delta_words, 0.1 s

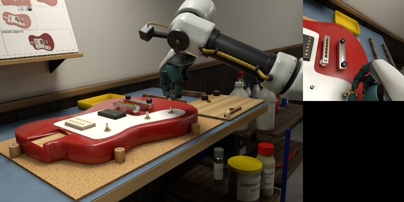R 44 171 704, 0 100 0, -32 0 95, 3, tips 17 33 107, 19 58 109, 6 45 63, -10 43 56, -22 42 51. Base. Camera 258, -1 24 97, 100 4 0

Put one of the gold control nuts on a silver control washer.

R down 3 tipaway 0 close 2t502507496i500493496m500499500r500500500l500500500 B500500500
